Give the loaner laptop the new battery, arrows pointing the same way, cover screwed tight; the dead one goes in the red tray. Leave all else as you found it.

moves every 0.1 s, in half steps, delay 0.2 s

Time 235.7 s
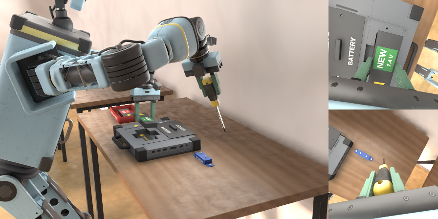C516 R535575557531593518587479456033e475538485 L475618633496599485409490460052e449574713

L500522500
L499544502
L497548501
L499536502
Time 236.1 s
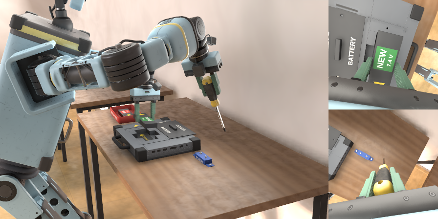C516 R534575558531593518587479456033e475538485 L475620633496599485409490460052e448575713

L500520500
hold
hold
hold
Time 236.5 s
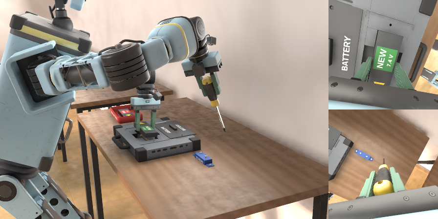C516 R534575558531593518587479456033e475538485 L475629634496599485409490460052e447579713

L500500500499500502500
L500504500
L500508500
L500510500
L501508498
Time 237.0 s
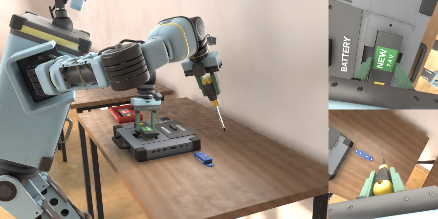C516 R534575558531593518587479456033e475538485 L475629634495599485409489460052e447580713

L500504496
L500502496498500499500
L501504498493500497500
L502504501491500497500
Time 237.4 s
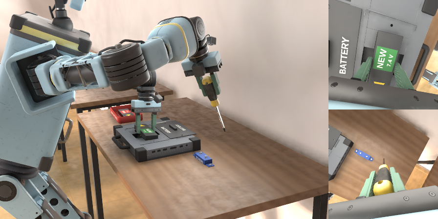C516 R534575558531593518587479456033e475538485 L475631633495599485409489460052e447580712

L506502502
L506500502500500496500
L502500501503500493500
L502502501505500487500
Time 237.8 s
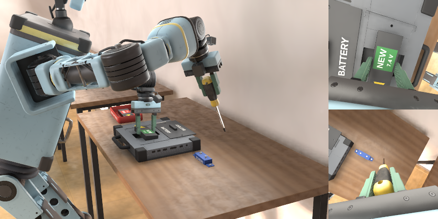C516 R534575558531593518587479456033e475538485 L475632633497598480409489461052e445581714

L502504501505500487500
L500506500503500491500
L499508502502500494500
L497510501
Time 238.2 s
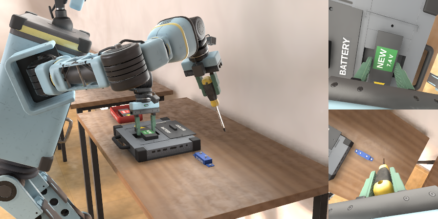C516 R534575558531593518587479456033e475538485 L475633633504598483408497461052e444582714

L497512501
L498510499
L500508500
L500506500
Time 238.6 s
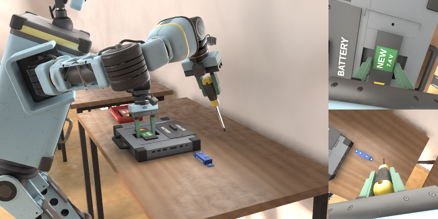C516 R534575558531593518587479456033e475538485 L475635634506599484408500461052e444583714

L500504500
L500504500
hold
hold
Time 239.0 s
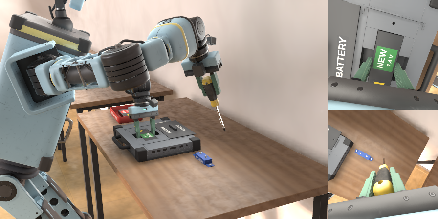C516 R534575558531593518587479456033e475538485 L475636634507599485408500460052e444583714

L500498500500500500500
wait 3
L500500500500500500514
hold
hold
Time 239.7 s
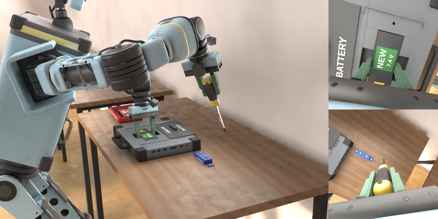C516 R534575558531593518587479456033e475538485 L475636634507599485408500460052e444583714

hold
L500494500
L500478500497500501500
L509462505494500498466
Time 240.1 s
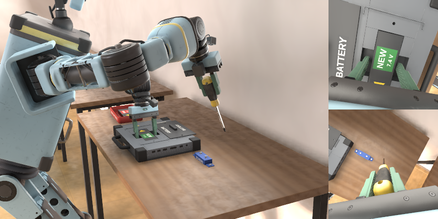C516 R534575558531593518587479456033e475538485 L475636634507599485408500460066e444583714

L532452518489500494500
L558454532480500490500
L581464545471500485500
L587476552468500484500
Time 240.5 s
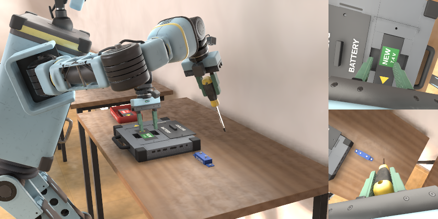C516 R534575558531593518587479456033e475538485 L482627637510597476408500461035e441579719

L579484551471500485500
L561494538480500490500
L540506519489500496500
L522514504494500498500
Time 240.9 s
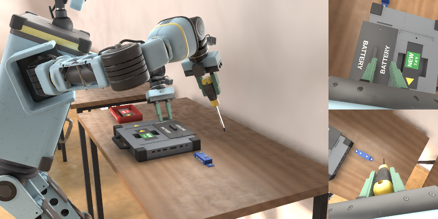C516 R534575558531593518587479456033e475538485 L497623647519589459408502461032e434579725

L509512499
hold
hold
L502512494
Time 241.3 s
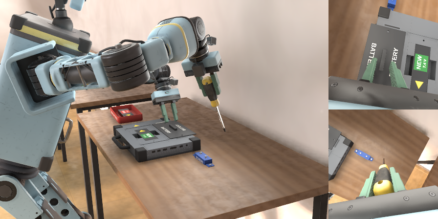C516 R534575558531593518587479456033e475538485 L501625648520587455408501461032e433580725

L505524487
L506526485
L504520489
L502512494
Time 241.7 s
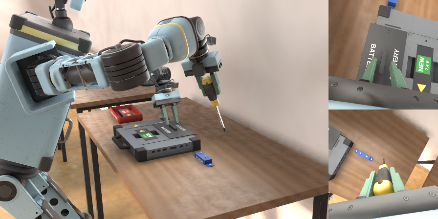C516 R534575558531593518587479456033e475538485 L502629646520587455408501461032e434582723

hold
hold
L500500500500500500468
hold
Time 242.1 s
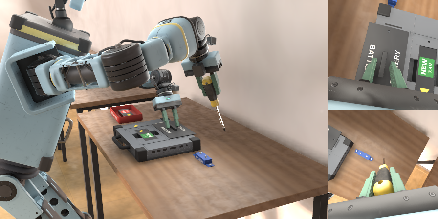C516 R534575558531593518587479456033e475538485 L502630645520587455408501461032e435583722

hold
hold
hold
hold
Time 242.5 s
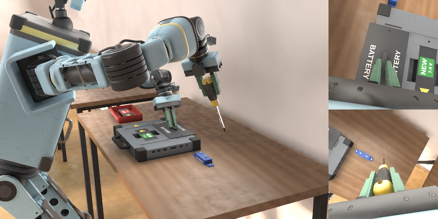C516 R534575558531593518587479456033e475538485 L502630645520587455408501461011e435583722

L496482499
L487468495
L461472483e493484514
L434488471
L417496465
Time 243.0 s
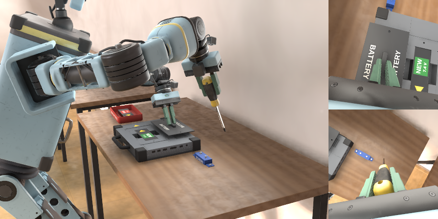C516 R534575558531593518587479456033e475538485 L500626644521587455408502461011e435582723

L411500463
L418502467
L435504474
L459512483
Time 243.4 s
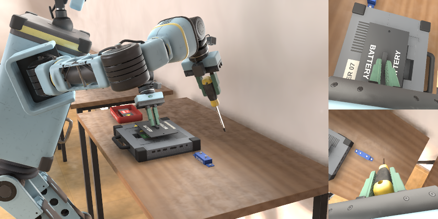C516 R534575558531593518587479456033e475538485 L481626636521587456408502461011e430583726

L482518491
L493514495
hold
hold
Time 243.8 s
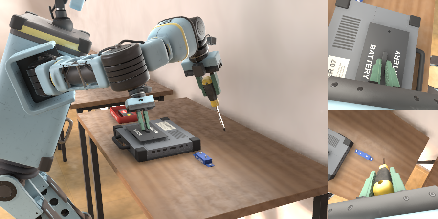C516 R534575558531593518587479456033e475538485 L475628633520587456408502461011e428585726

hold
L501498503501500498500
L504498506506500496500
L504498506508498495500
L499502502
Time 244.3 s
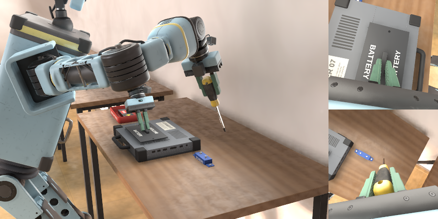C516 R534575558531593518587479456033e475538485 L475629634521587456408503461011e428585726

L499504497
L501504496
L502502494
hold
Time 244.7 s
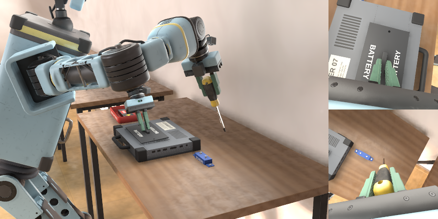C516 R534575558531593518587479456033e475538485 L476629634523588459409506460011e429585725

L501502498498502499500
L501504498494500498500
hold
L497500497
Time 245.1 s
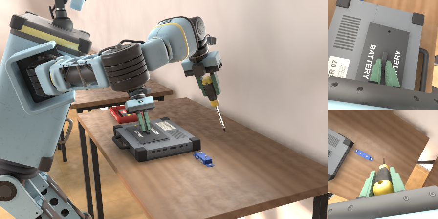C516 R534575558531593518587479456033e475538485 L476630634523588458408506461011e429586725

L495500496
L495500496
L496502499497500503500
L498504499495500507500
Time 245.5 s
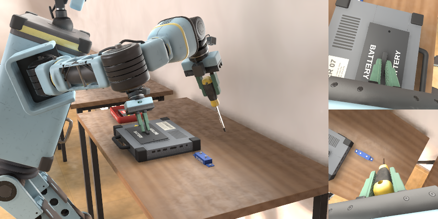C516 R534575558531593518587479456033e475538485 L475630633524587458408506460011e428586726

L500504500495500507500
L501502503499500504500
hold
hold
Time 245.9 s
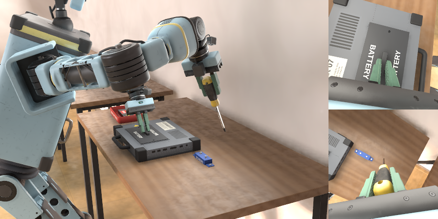C516 R534575558531593518587479456033e475538485 L475631633520587455408501460011e428586726

L501502503
hold
L500500500
hold
hold
L500500500500500500521
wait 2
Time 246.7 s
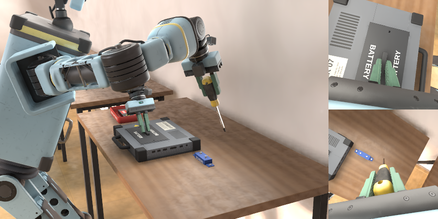C516 R534575558531593518587479456033e475538485 L475631634520587455408501460011e427586726

hold
L500490500500500500490e506488502
L500468500
L516460485501498503500
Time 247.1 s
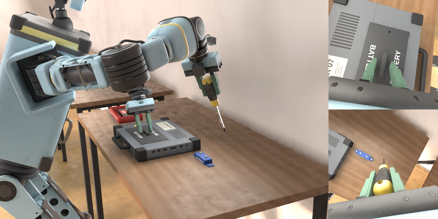C516 R534575558531593518587479456033e475538485 L475631634520587455408501460030e428585726

L548472458499492508500
L574488434500488511500
L587502421500484511500
L591510417500480511500
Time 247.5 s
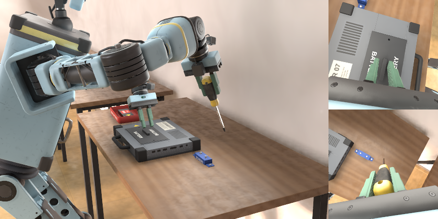C516 R534575558531593518587479456033e475538485 L480624630519588456409499458022e434584722

L591514417501478509500
L592514415502476505500
L592514415504472501500e555492392
L592514415503470497500
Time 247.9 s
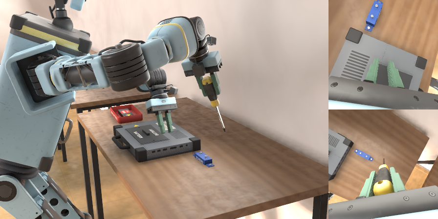C516 R534575558531593518587479456033e475538485 L502626610518589459418491444022e455586695

L591514417505470493500
L584518423505474491500
L575520432504476489500
L557524451502482490500
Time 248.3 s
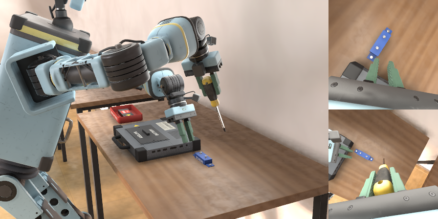C516 R534575558531593518587479456033e475538485 L521629591527590467431494428022e463583670

L534526472503490493500
L517520489502494494500
L508510496
hold
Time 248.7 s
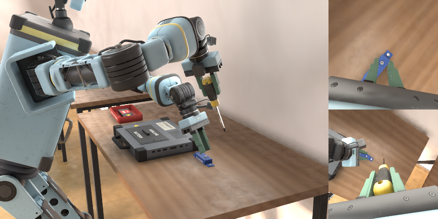C516 R534575558531593518587479456033e475538485 L531634582535589472439500421022e464583657

hold
L500512500
L500522500
L500518500
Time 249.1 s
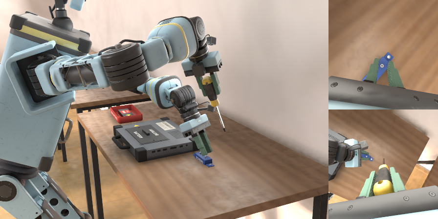C516 R534575558531593518587479456033e475538485 L532634582536589473440500420022e464583657

L500506500500500500478
hold
hold
hold
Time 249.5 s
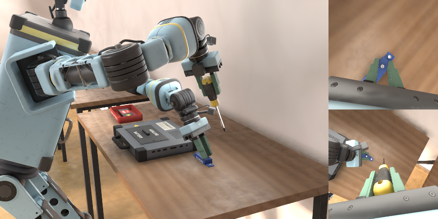C516 R534575558531593518587479456033e475538485 L532637582537589473440500420010e463584657

L500500500
L499486502
L494470504
L471458519
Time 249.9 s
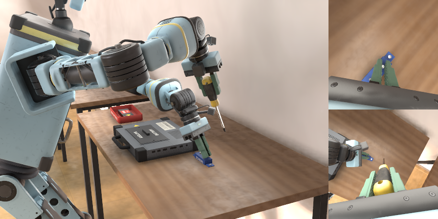C516 R534575558531593518587479456033e475538485 L532637582536589473440500420008e463584657

L444460537502498501500
L423468552502496501500
L409478560502494501500
L403484564501494503500
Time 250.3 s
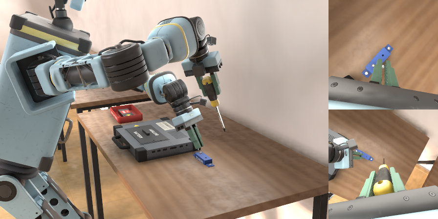C516 R534575558531593518587479456033e475538485 L524629587537589474441501419008e464583666

L403488566499494502500
L405492565499494502500
L406496563499494502500
L418502555499496502500
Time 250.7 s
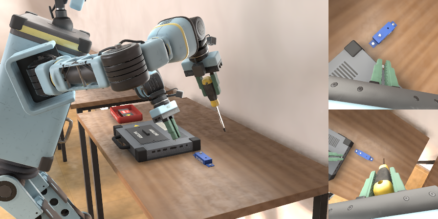C516 R534575558531593518587479456033e475538485 L503625601539589475445501417008e459586685

L431510542499498502500
L453516527
L475520514
L492512505
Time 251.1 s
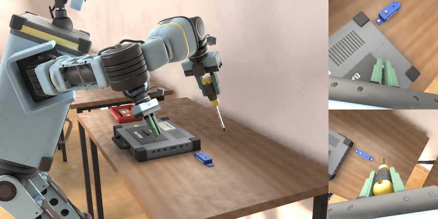C516 R534575558531593518587479456033e475538485 L486627612539589476447500415008e450590700

hold
hold
L500502500
L500504500
L500506500
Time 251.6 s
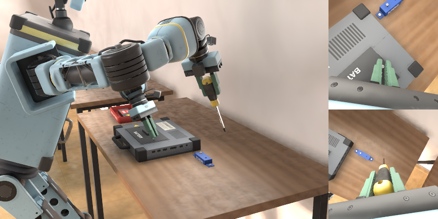C516 R534575558531593518587479456033e475538485 L485628613539589476447500415008e449591701

L502508501
L502508501
L500506500
L500506500
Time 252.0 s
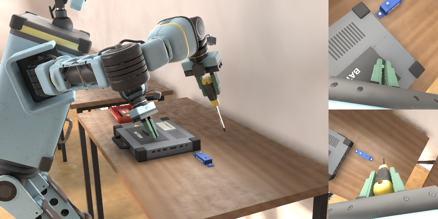C516 R534575558531593518587479456033e475538485 L485630613538589476447500415008e449591701

L500506500
L500506500
L500506500e502496501
L500510500
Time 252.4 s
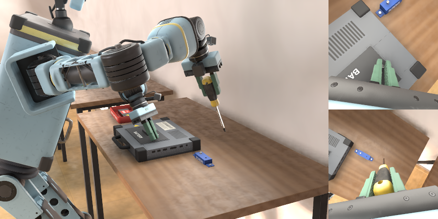C516 R534575558531593518587479456033e475538485 L485631613539589476447500415008e448592701

L500500500
hold
hold
hold
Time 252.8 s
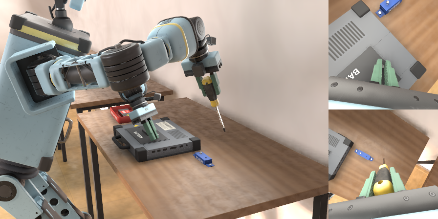C516 R534575558531593518587479456033e475538485 L485631613539589476447500415008e449591701

hold
hold
L500500500500500500514
hold
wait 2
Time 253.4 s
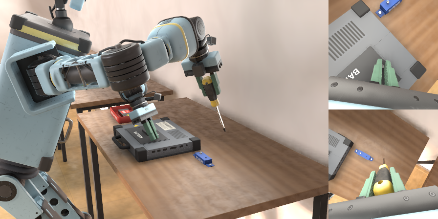C516 R534575558531593518587479456033e475538485 L485631613539589476447500415013e449591701

L503490499
L505472498
L527466485
L561482463
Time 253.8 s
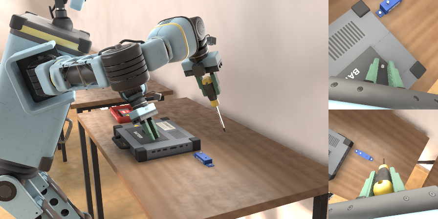C516 R534575558531593518587479456033e475538485 L486630613538589476447500415022e449591701

L588500447
L600510443
L606514446
L606514450
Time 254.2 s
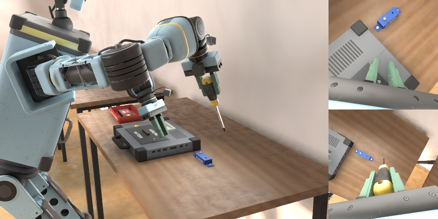C516 R534575558531593518587479456033e475538485 L497626606538589476447500415022e455588693

L598516455
L584520463
L560526476
L535528487
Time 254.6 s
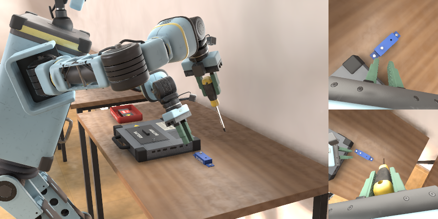C516 R534575558531593518587479456033e475538485 L519629595538589476447499415022e462586676

L515522495
L504510500
hold
hold
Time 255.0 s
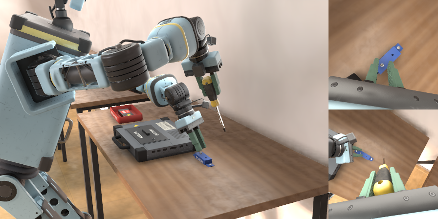C516 R534575558531593518587479456033e475538485 L528635591538589476447500415022e463586668

hold
L500512500
L501522498
L499518497
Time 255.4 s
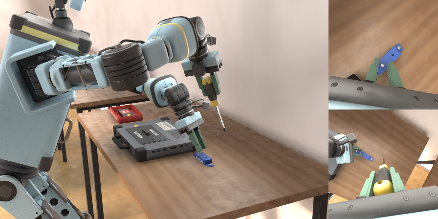C516 R534575558531593518587479456033e475538485 L528636591538589476447500415022e462586668

L500504500501500498478
hold
hold
hold
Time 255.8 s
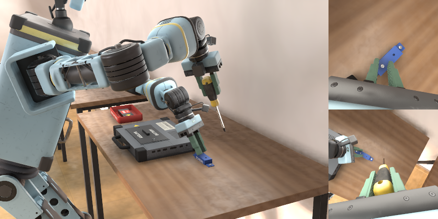C516 R534575558531593518587479456033e475538485 L528637592539589476447501415015e462587667

L499500497
L498486499
L493468506
L475452527497506501500
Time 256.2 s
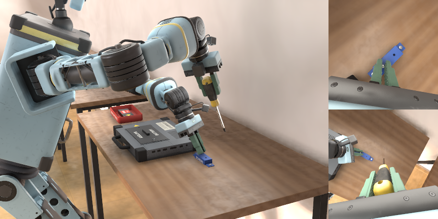C516 R534575558531593518587479456033e475538485 L528637591539589476447500415008e462587667

L454450553497514503500
L436460574497520503500
L425472585497524503500
L420484590497524503500
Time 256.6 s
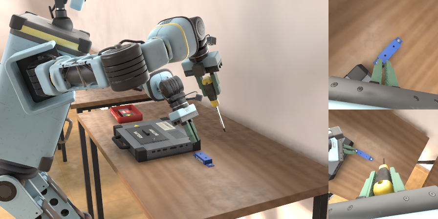C516 R534575558531593518587479456033e475538485 L521628599536589472441499419008e462585677

L415492590497524503500
L413498589499524502500
L413500589500524500500
L414502587500522500500
